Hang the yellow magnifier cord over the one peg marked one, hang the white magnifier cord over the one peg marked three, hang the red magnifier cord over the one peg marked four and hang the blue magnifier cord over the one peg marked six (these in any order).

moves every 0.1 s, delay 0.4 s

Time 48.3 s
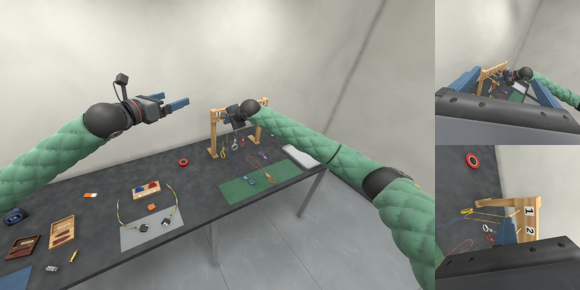C539 R510622449458565563464424554000e627605331 L466561387561507579579489439110e331611293

hold
hold
hold
hold
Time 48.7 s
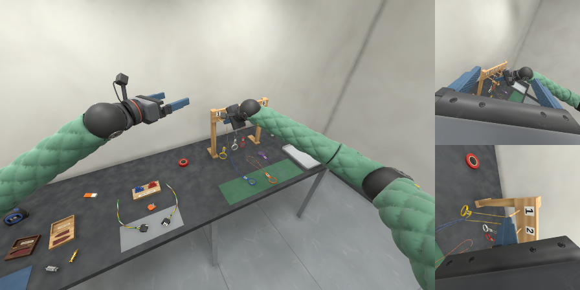C539 R510622449458565563464424554000e627605331 L466561387561507579579489439110e331611293

hold
hold
hold
hold
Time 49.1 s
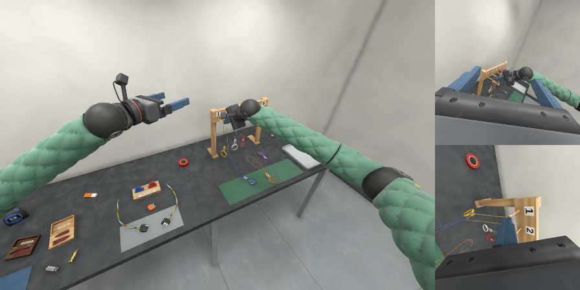C539 R510622449458565563464424554000e627605331 L466561387561507579579489439110e331611293

hold
hold
hold
hold
